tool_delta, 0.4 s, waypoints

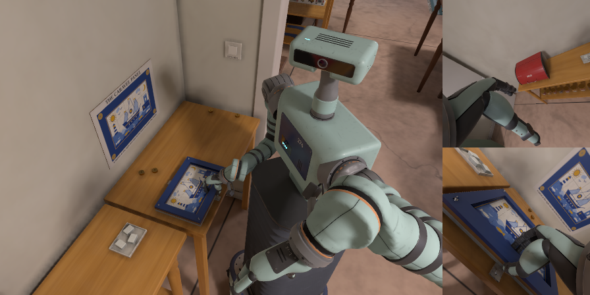R -38 1058 825, -5 100 3, -93 -6 37, 31, tips 12 16 104, 18 60 106, 2 60 105. L 69 517 218, 0 100 0, 95 0 31, 81, tips 13 10 103, 18 -89 104, 3 -90 105. Base. Camera 1092, 0 70 72, 100 0 0

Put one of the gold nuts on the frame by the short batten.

R500500498500500500508t500497500i500505500m501505500 L500500500 B500500500
